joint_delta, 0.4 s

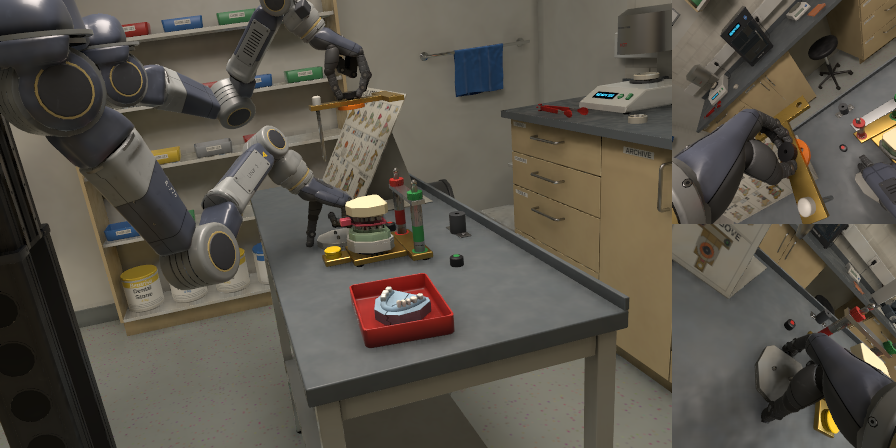R joints -33 31 -26 79 -18 -87 57, 458 118 16, 0 0 -100, 100 -2 0, 96, tips 15 -9 124, 24 102 125, 6 102 126, -10 40 66, -22 39 60. L joints 38 75 -48 97 49 -104 34, 544 207 293, 0 0 -100, -100 2 0, 23, tips 15 -25 125, 24 -64 125, 6 -64 125, -10 -43 56, -22 -42 51. Torso joints 644. Base. Camera 285 -940 393, 16 94 -31, 97 -21 -13

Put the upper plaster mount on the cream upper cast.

R500500500501500500500484t500510500i500492500m500493500r500500500l500500500 L500501501500501499500485t502481495i498511496m500508497r500500500l501501501 B500500500
